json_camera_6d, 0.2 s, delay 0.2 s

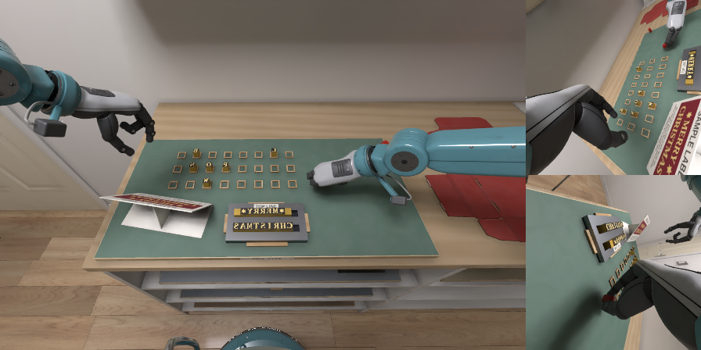R 147 16 588, -5 17 98, -99 9 -6, 3, tips 15 33 124, 16 58 126, 7 44 71. L -255 -65 468, 0 62 78, -57 64 -51, 18, tips 15 -24 124, 16 -70 125, 7 -44 74. Base. Head 0 52. Camera 517, 0 -62 -78
{"right": {"position": [0.147, 0.016, 0.588], "rotation": [0.097, 0.981, -0.166, -0.994, 0.088, -0.061], "gripper": 0.003, "thumb": [0.015, 0.033, 0.124], "index": [0.016, 0.058, 0.126], "middle": [0.007, 0.044, 0.071]}, "left": {"position": [-0.255, -0.065, 0.468], "rotation": [0.819, 0.451, -0.354, -0.573, 0.640, -0.512], "gripper": 0.018, "thumb": [0.015, -0.024, 0.124], "index": [0.016, -0.070, 0.125], "middle": [0.007, -0.044, 0.074]}, "base": [0.000, 0.000, 0.000], "head": [-0.002, 0.900]}

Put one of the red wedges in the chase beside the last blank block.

{"right": {"position": [0.147, -0.013, 0.559], "rotation": [-0.054, 0.894, -0.445, -0.998, -0.041, 0.039], "gripper": 0.000, "thumb": [0.016, 0.042, 0.122], "index": [0.017, 0.049, 0.123], "middle": [0.007, 0.044, 0.067]}, "left": {"position": [-0.255, -0.065, 0.467], "rotation": [0.819, 0.451, -0.354, -0.573, 0.640, -0.512], "gripper": 0.018, "thumb": [0.016, -0.024, 0.124], "index": [0.016, -0.070, 0.125], "middle": [0.006, -0.043, 0.073]}, "base": [0.000, 0.000, 0.000], "head": [-0.005, 0.900]}
